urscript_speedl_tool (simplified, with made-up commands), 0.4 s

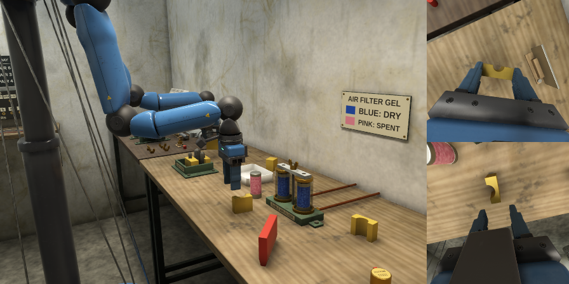R 40 351 943, 0 100 1, 31 1 -95, 46. L -22 358 1595, 8 91 42, 98 0 -19, 59. Base. Camera 451, -1 23 97, 100 5 0

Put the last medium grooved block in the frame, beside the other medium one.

right: speedl(in_tool([0.000, 0.000, 0.000, 0.00, 0.00, 0.00]), a=5)
right: rq_move(131)
left: speedl(in_tool([-0.081, -0.007, -0.140, -0.27, -0.08, 0.61]), a=5)
left: rq_move(123)
set_base([0.000, 0.000, 0.000])
